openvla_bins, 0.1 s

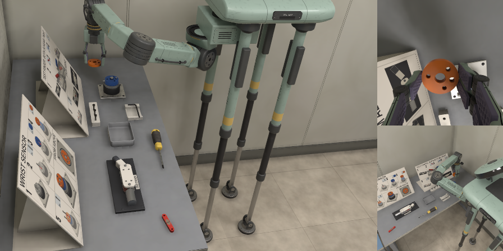R -407 -284 1929, -13 80 59, 99 6 13, 56. Base. Camera 1075, 11 -80 -59

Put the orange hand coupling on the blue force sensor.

143 136 122 131 114 116 102 128 128 128
